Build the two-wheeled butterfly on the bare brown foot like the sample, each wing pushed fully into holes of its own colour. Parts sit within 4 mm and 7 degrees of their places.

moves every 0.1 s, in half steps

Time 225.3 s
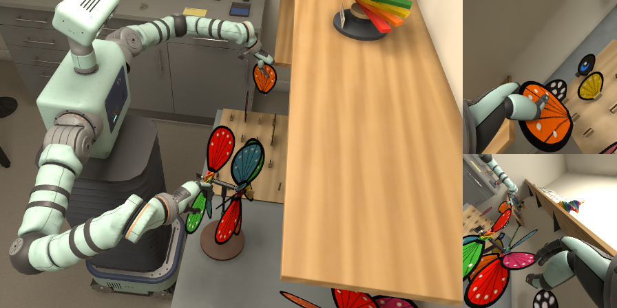C549 R489687375543588521554456572026t513520604i520559606m505558605e398696345 L540736569502600500401502512000t534445591i518464602m503478592e449704602

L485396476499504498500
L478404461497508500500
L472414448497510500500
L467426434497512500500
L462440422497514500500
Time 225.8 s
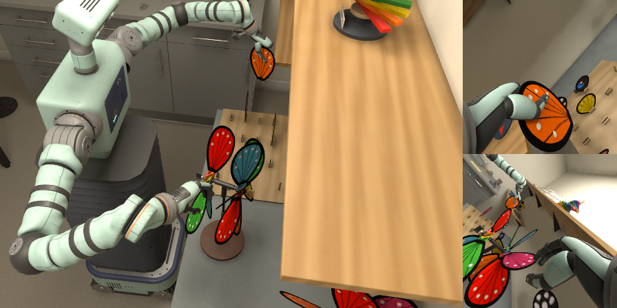C549 R489687375543588521554456572026t513520604i520559606m505558605e398696345 L534712556503600499402503520000t535445592i518463602m503480591e452692602

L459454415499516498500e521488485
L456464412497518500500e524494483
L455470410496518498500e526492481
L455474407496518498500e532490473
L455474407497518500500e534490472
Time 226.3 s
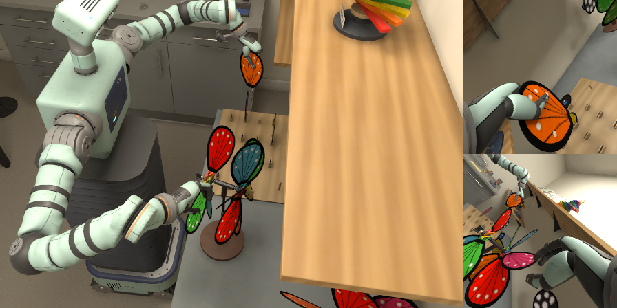C549 R489687375543588521554456572026t513520604i520559606m505558605e398696345 L522702531504600497406505535000t535445592i518463602m503480591e459689597

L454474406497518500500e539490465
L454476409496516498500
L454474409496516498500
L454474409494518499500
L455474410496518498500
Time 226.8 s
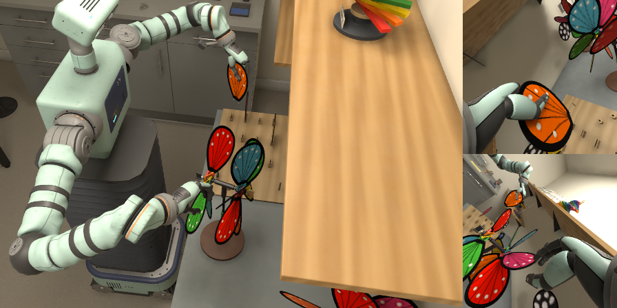C549 R489687374543588521554456572026t513520604i520559606m505558605e398696345 L511696507505600494413507548000t535445592i518463602m503480591e470684585

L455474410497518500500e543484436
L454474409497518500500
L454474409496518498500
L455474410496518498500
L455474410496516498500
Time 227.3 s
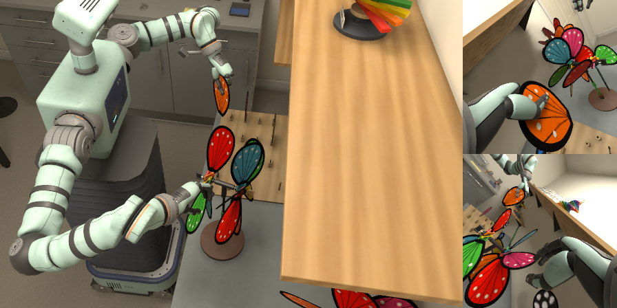C549 R489687374543588521554456572026t513520604i520559606m505558605e398696345 L497689479504599491423509563000t535445592i518463602m503480591e481677566

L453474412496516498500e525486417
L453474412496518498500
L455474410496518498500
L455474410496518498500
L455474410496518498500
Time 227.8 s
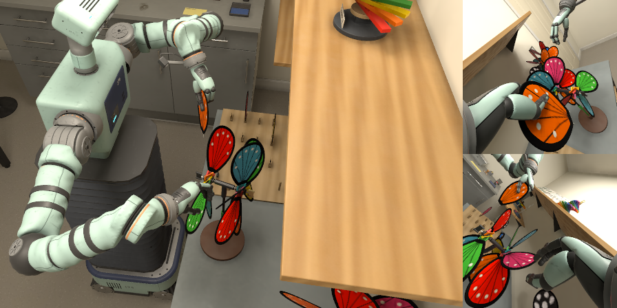C549 R489687374543588521554456572026t513520604i520559606m505558605e398696345 L486683455504599488433511574000t535445592i518463602m503480591e485671543

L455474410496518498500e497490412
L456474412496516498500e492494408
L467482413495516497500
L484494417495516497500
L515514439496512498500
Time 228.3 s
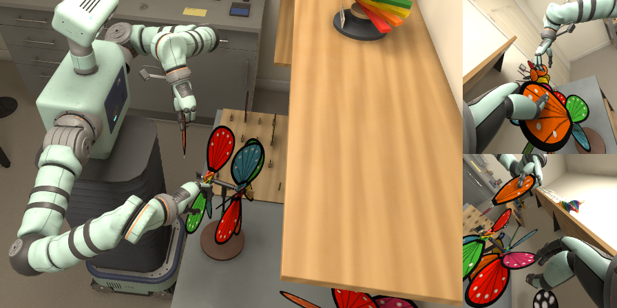C549 R489687374543588521554456572026t513520604i520559606m505558605e398696345 L476678427504599485448514584000t535445592i518463602m503480591e482669519

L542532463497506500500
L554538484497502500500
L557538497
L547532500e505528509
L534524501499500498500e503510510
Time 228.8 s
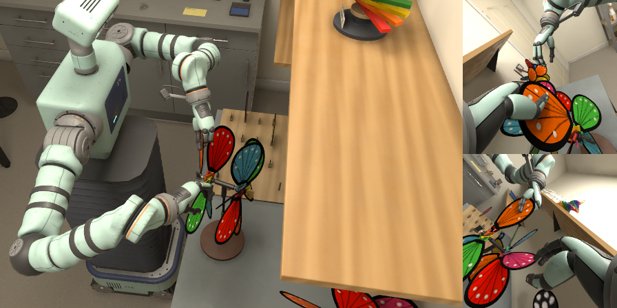C549 R489687375543588521554456572026t513520604i520559606m505558605e398696345 L489688421503599484450515585000t535445592i518463602m503480591e483678516

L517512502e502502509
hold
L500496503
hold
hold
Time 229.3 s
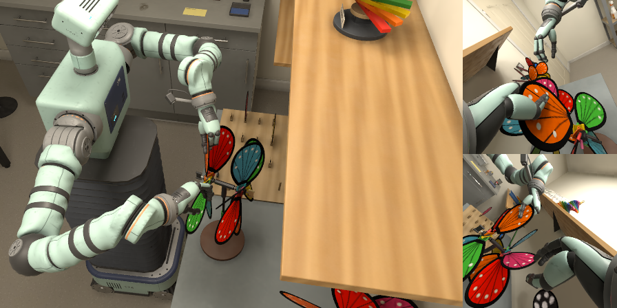C549 R489687374543588521554456572026t513520604i520559606m505558605e398696345 L491690421503599484450516585000t535445592i518463602m503480591e483678517

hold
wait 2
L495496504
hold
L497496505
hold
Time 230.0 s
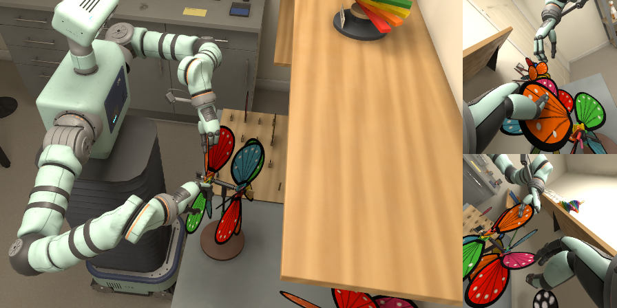C549 R489687374543588521554456572026t513520604i520559606m505558605e398696345 L491690421503599484450516585000t535445592i518463602m503480591e483678517

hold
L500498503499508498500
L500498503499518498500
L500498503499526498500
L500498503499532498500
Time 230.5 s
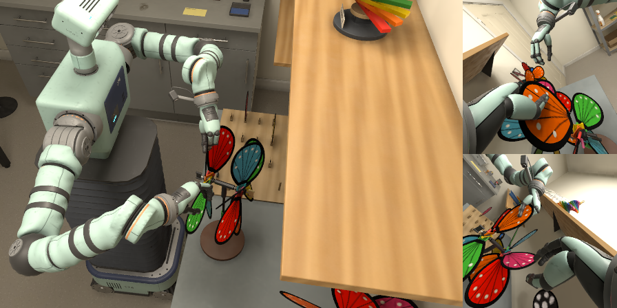C549 R489687374543588521554456572026t513520604i520559606m505558605e398696345 L491690421502599483461517591000t535445592i518463602m503480591e484681518

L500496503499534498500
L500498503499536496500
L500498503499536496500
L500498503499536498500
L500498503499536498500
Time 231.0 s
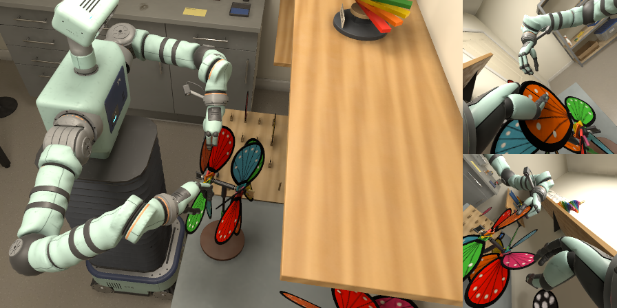C549 R489687374543588521554456572026t513520604i520559606m505558605e398696345 L492690421498598482494518598000t535445592i518463602m503480591e483685516

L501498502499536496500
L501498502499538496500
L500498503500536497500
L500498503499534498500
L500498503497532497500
